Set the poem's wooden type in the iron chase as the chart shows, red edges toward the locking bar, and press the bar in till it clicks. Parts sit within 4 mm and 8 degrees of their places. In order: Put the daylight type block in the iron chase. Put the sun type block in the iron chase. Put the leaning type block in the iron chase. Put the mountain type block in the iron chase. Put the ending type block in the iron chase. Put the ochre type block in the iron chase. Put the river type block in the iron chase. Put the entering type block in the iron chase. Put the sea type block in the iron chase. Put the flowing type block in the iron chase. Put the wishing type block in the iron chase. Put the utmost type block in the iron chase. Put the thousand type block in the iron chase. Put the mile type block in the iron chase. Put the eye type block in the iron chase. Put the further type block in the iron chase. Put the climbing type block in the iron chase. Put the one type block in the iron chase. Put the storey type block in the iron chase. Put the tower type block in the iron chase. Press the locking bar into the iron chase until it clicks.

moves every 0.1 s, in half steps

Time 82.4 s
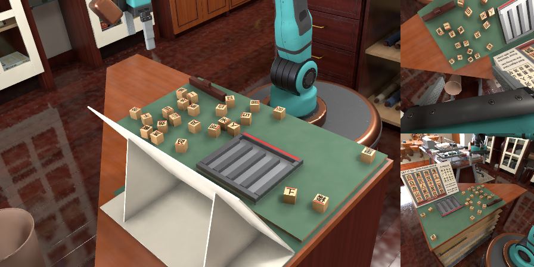C536 R452609507500600500551500414110

R502498502500500500489
R508498503500498500500
R515500506500494502490
R535520511497488504500
R558552519495480505489
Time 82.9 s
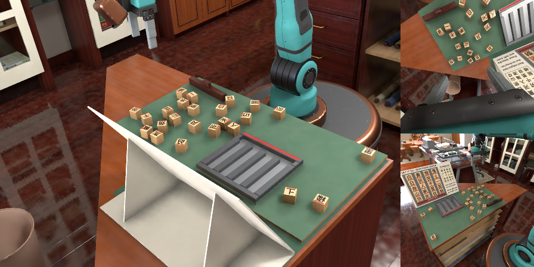C536 R455611508499600500555500416079

R575582524495474505500
R585596527495470507490
R587602528495470507500
R587602528493470507489
R589602528493468507500
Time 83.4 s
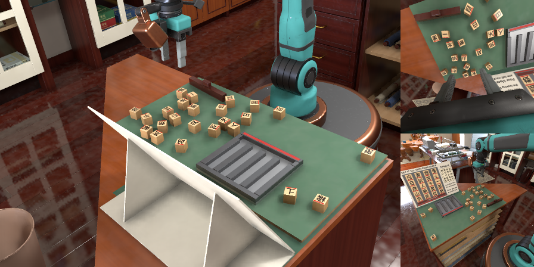C536 R472631513495600495571500429057

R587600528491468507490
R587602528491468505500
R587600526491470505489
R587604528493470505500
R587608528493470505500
